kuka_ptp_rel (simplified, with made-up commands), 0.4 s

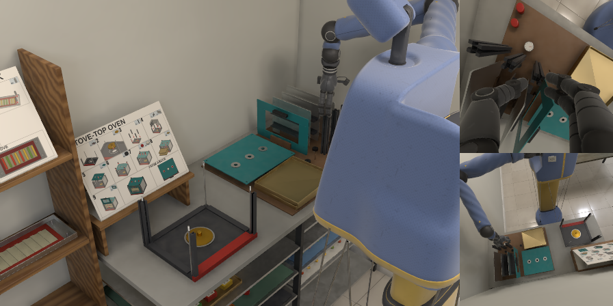R joints 107 70 -127 96 -69 3 1, 671 -643 232, -1 0 -100, -41 91 0, 32, tips 0 -28 176, 15 27 178, -15 27 178. Torso joints 902. Base. Camera -581 1253 1440, 59 -60 -54, -72 -69 -2

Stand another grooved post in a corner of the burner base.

PTP_REL {A1 -3.08, A2 -0.47, A3 0.42, A4 -0.86, A5 2.54, A6 -1.04, A7 -0.18}
GRIP(31.8)
